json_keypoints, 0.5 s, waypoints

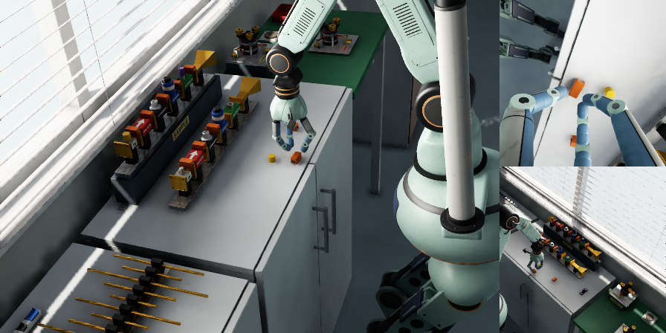R 347 -14 47, -1 0 -100, 99 -13 -1, 19, tips 0 -36 146, 7 4 146, -7 5 147. Base. Camera -125 1326 1002, 33 -74 -58, -93 -35 -9
{"arm": {"points": [348.2, -14.4, 166.6, 328.0, -11.3, 46.8, 366.8, -16.4, 46.5], "thumb": [0.0, -35.7, 146.1], "index": [7.3, 4.1, 146.4], "middle": [-7.5, 4.5, 147.2]}, "base": [0.0, 0.0, 0.000]}

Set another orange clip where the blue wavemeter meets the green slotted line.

{"arm": {"points": [349.2, -12.0, 147.0, 338.5, -10.2, 27.1, 358.3, -12.6, 26.9], "thumb": [0.0, -29.0, 146.1], "index": [3.3, 2.1, 146.4], "middle": [-3.5, 1.5, 146.2]}, "base": [0.0, 0.1, 0.000]}
